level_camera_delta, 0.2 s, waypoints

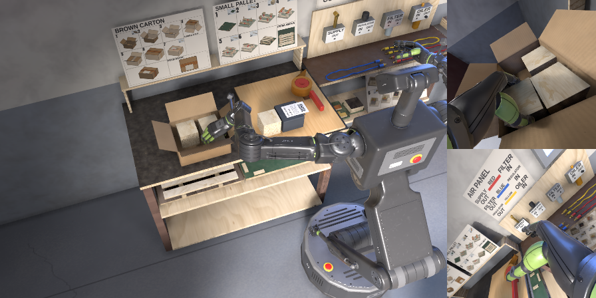R 717 1160 1496, -96 15 24, 26 9 96, 96, tips 15 -12 123, 21 106 124, 4 106 125, -13 107 122, -28 104 102. L -122 1398 1227, -14 98 16, 95 8 31, 83, tips 15 -1 125, 21 -101 126, 4 -98 126, -13 -99 122, -26 -104 102. Base. Camera 1481, -4 77 63, 100 6 0

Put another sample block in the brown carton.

R500500500500500500500 L501489499501499499487t501501500i500499500m500499500r500499500l500499499 B500499500
